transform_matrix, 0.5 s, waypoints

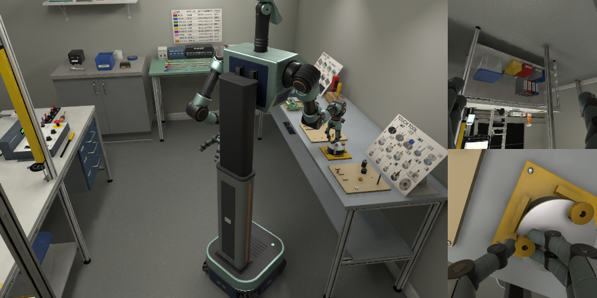R 563 -201 926, 1 -1 -100, -19 -98 0, 11, tips 0 -14 145, 12 14 146, -12 14 146. L -27 299 882, -76 10 -65, -14 -99 0, 126, tips 0 75 145, 12 -74 147, -12 -74 147. Base. Camera -1138 -911 1964, 60 59 -54, 69 -72 -1
right matrix: 0.981 -0.192 0.006 0.563 -0.192 -0.981 -0.006 -0.201 0.007 0.005 -1.000 0.926; gripper: 0.011; thumb: 0.000 -0.014 0.145; index: 0.012 0.014 0.146; middle: -0.012 0.014 0.146
left matrix: 0.639 -0.139 -0.757 -0.027 -0.092 -0.990 0.104 0.299 -0.764 0.004 -0.645 0.882; gripper: 0.126; thumb: 0.000 0.075 0.145; index: 0.012 -0.074 0.147; middle: -0.012 -0.074 0.147
base: 0.000 0.000 0.000

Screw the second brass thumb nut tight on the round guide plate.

right matrix: 0.335 -0.942 0.001 0.564 -0.942 -0.335 -0.004 -0.202 0.004 0.001 -1.000 0.926; gripper: 0.013; thumb: 0.000 -0.016 0.145; index: 0.012 0.016 0.146; middle: -0.012 0.016 0.146
left matrix: 0.639 -0.139 -0.757 -0.027 -0.092 -0.990 0.104 0.299 -0.764 0.003 -0.645 0.882
